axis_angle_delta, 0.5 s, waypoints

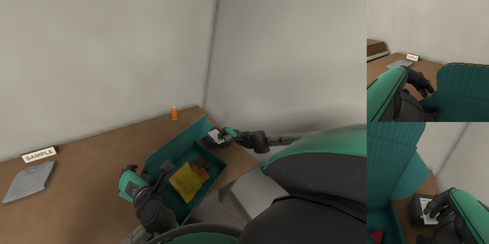R 356 -390 196, 25 14 -96, 90 -40 18, 38, tips 14 20 124, 21 73 126, 4 73 125, -12 74 122, -27 75 110. L 346 13 245, 63 -21 -75, -59 -76 -27, 31, tips 15 -23 124, 23 -69 125, 6 -70 125, -10 -40 66, -22 -39 60. Base. Head -26 41. Camera 78 -37 689, 67 -33 -66, -43 -90 0

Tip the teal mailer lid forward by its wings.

right position: -4.3 1.0 -3.6; rotation: -0.31 0.40 0.87 21.4; gripper: 3.7; thumb: 0.0 0.0 0.0; index: 0.0 0.0 0.0; middle: 0.0 0.0 0.0; ring: 0.0 -0.1 0.0; little: 0.0 0.0 0.0
left position: 0.0 0.0 0.0; rotation: 0.15 -0.38 0.91 0.1; gripper: 3.1; thumb: -0.1 -0.1 0.1; index: 0.0 0.0 0.0; middle: 0.0 0.0 0.0; ring: -0.1 0.0 0.0; little: 0.0 0.0 0.0
base: 0.0 0.0 0.0
